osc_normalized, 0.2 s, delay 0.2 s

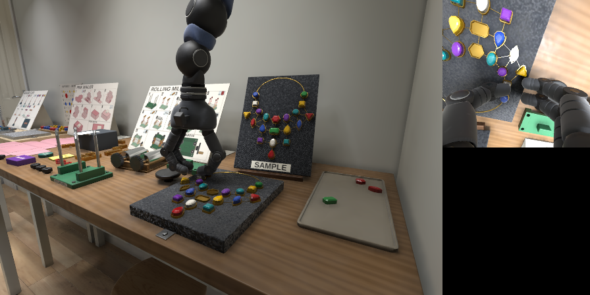R 115 -643 39, 3 3 -100, 77 64 4, 18, tips 0 -21 161, 15 19 160, -15 19 160. Base. Camera -388 -424 228, 84 -50 -23, -51 -86 -1

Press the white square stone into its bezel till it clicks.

[-0.170, -0.141, 0.007, -0.009, 0.001, 0.376, 0.73, 0.000, 0.037, -0.030, 0.000, 0.000, 0.000, 0.000, 0.000, 0.000, 0.000, 0.000, 0.000]
